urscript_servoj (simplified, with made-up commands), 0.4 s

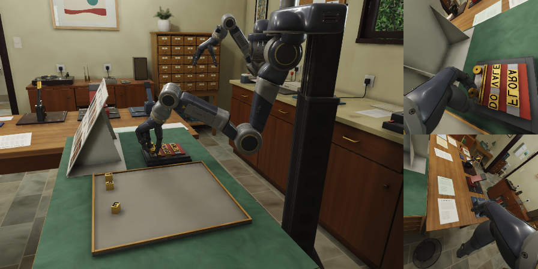R joints 93 72 -43 122 75 -108 27, 340 -401 312, 0 0 -100, 97 -26 0, 96, tips 15 -12 123, 21 106 124, 4 106 125, -13 107 122, -28 104 102. L joints -1 21 5 95 16 -87 -32, 512 165 49, -5 4 -100, -86 51 6, 19, tips 15 -27 124, 25 -61 126, 7 -61 125, -10 -41 57, -22 -42 51. Torso joints 582. Base. Camera 297 1156 446, 3 -95 -32, -100 -4 2
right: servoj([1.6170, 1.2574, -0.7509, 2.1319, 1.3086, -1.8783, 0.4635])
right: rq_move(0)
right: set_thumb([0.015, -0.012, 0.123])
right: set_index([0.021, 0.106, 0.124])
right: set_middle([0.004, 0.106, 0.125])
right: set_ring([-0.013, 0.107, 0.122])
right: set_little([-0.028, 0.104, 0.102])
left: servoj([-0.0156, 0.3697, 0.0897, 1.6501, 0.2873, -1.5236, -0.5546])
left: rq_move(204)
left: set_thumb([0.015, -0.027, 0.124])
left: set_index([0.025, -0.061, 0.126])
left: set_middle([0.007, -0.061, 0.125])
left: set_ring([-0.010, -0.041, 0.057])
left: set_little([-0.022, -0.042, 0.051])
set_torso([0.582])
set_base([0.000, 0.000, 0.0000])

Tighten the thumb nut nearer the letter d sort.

right: servoj([1.6185, 1.2577, -0.7489, 2.1340, 1.3107, -1.8796, 0.4642])
left: servoj([0.0939, 0.5072, 0.0591, 1.4565, 0.5296, -1.7243, -1.0909])
left: rq_move(243)
left: set_thumb([0.017, -0.046, 0.118])
left: set_index([0.022, -0.047, 0.121])
left: set_middle([0.006, -0.053, 0.121])
left: set_ring([-0.011, -0.042, 0.056])
left: set_little([-0.021, -0.041, 0.052])
set_base([0.000, 0.000, 0.0003])
